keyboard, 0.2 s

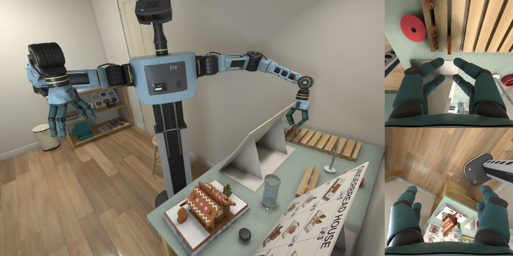R -421 243 570, 0 100 0, 27 0 96, 112, tips 19 -66 131, 19 66 131, -19 66 131, -19 -66 131. L 531 486 921, -15 98 -15, 70 0 -71, 16, tips 19 16 131, 19 -17 131, -19 -16 131, -19 16 131. Base. Camera 606, -4 45 89, 100 8 0

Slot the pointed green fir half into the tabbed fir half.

L> a1 f14 s1 x1
